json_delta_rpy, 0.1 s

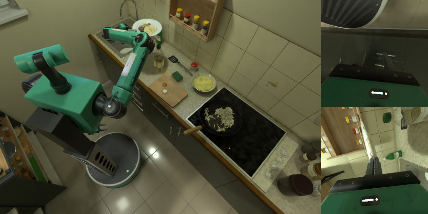R 744 -91 1286, 74 -60 -28, -22 19 -96, 3. L 230 153 449, 52 -61 -59, 75 66 -3, 51. Base. Camera -287 -622 2084, 49 15 -86, 30 -95 0

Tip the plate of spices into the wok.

{"right": {"position": {"x": -8.6, "y": -22.8, "z": 0.3}, "rotation": {"roll": -0.1, "pitch": -0.1, "yaw": -2.7}, "grip": 0.00}}
